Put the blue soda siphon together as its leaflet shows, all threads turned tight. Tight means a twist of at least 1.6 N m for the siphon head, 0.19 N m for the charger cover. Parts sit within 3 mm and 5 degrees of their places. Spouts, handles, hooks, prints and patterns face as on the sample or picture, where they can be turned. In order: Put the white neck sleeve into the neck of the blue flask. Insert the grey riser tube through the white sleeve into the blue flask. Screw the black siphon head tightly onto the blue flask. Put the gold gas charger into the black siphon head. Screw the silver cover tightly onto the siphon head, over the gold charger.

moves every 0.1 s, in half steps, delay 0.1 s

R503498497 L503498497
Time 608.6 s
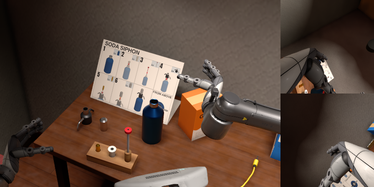C538 R547670504439492579578507562104t509490633i525612635m507613635r489613631e638684430 L425703459588483544545501411104t509510633i525388635m507387635r489387631e394789372

R503494497 L503494497
R501484496e500486502 L501484496e500486502
R501468496e500472502 L500468498e501470502
R501454496e500458502 L500454498e501456502
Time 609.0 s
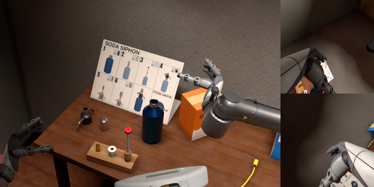C538 R547667504439492579578507562104t509490633i525612635m507613635r489613631e638681430 L425700459588483544545500411104t509510633i525388635m507387635r489387631e394786373

R503446497e500452500 L503446497e493448504
R503446497e500452500 L503446497e491448504
R503448497e500456500 L503448497e493452504
R503454497e500458500 L501452496e497454503
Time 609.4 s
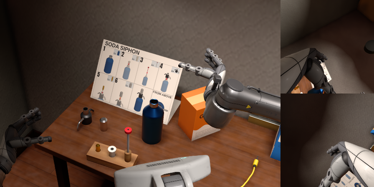C538 R547656504439492579578507562104t509490633i525612635m507613635r489613631e638671430 L425690459588483544545500411104t509510633i525388635m507387635r489387631e392776373

R502456499e500458502 L503454497e500456502
R503458497e500458502 L502456499e502458500
R501456496e500458502 L502454499e502456500
R501452496e500456502 L501452496e500454502
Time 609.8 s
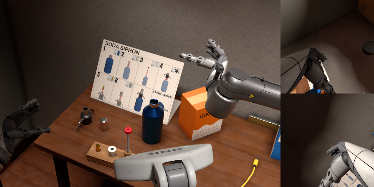C538 R547649504439492579578507562104t509490633i525612635m507613635r489613631e638664430 L425682459588483544545500411104t509510633i525388635m507387635r489387631e392769373

R501452496e500456502 L501454496e500456502
R503456497e500458500 L501456496e501458502
R503464497e502462500 L503462497e508464500
R503476497e501472502 L503476497e513474497
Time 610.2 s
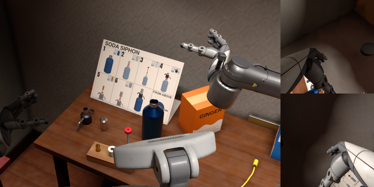C538 R547639504439492579578507562104t509490633i525612635m507613635r489613631e638653430 L425672459588483544545500411104t509510633i525388635m507387635r489387631e393758373

L503490497
hold
hold
hold
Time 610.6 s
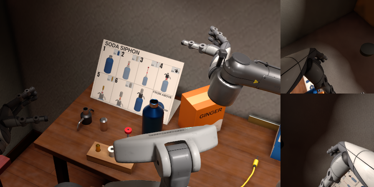C538 R547638504439492579578507562104t509490633i525612635m507613635r489613631e638651430 L425671459588483544545500411104t509510633i525388635m507387635r489387631e394757372

hold
B500501499
B500507493
B501516484
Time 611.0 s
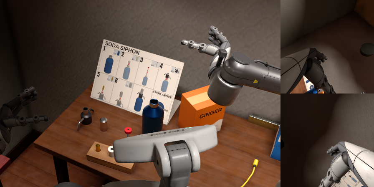C538 R547638504439492579579507561104t509490633i525612635m507613635r489613631e638651429 L426671459588483544545500410104t509510633i525388635m507387635r489387631e393757373

B502527473
B503537464
B503545455
B504552448
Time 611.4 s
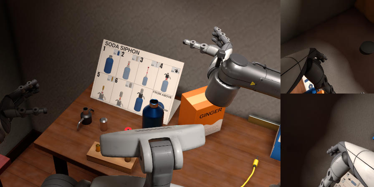C538 R548638503447492584584507553104t509490633i525612635m507613635r489613631e631651421 L423671471592483535536500407104t509510633i525388635m507387635r489387631e382757388

B505558442
B506563437
B506566433
B507568432
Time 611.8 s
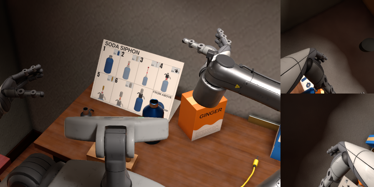C538 R550638502463492592592507538104t509490633i525612635m507613635r489613631e617651406 L421671493597483518519500402104t509510633i525388635m507387635r489387631e367757418

B507568432
B506566434
B505563437
B505558441
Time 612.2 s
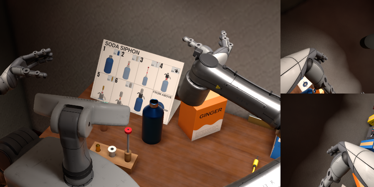C538 R551638502481492598598507520104t509490633i525612635m507613635r489613631e600651394 L423671516598482500500500400104t509510633i525388635m507387635r489387631e356757453

B505552447
B504545454
B503537463
B502527473
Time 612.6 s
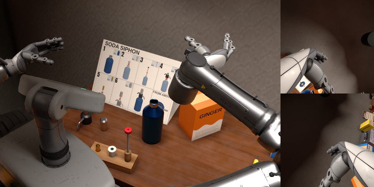C538 R553638501494492600600507506104t509490633i525612635m507613635r489613631e586651387 L427671533598483487486500401104t509510633i525388635m507387635r489387631e352757479

B501518483
B500508492
hold
hold
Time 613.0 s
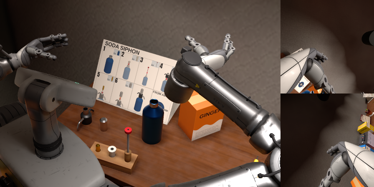C538 R553638500497492600600507503104t509490633i525612635m507613635r489613631e583651386 L429671536597483483483500401104t509510633i525388635m507387635r489387631e352757485

hold
hold
hold
hold
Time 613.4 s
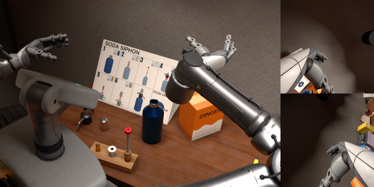C538 R553638500497492600600507503104t509490633i525612635m507613635r489613631e583651386 L429671536597483484483500401104t509510633i525388635m507387635r489387631e352757485

hold
hold
hold
hold
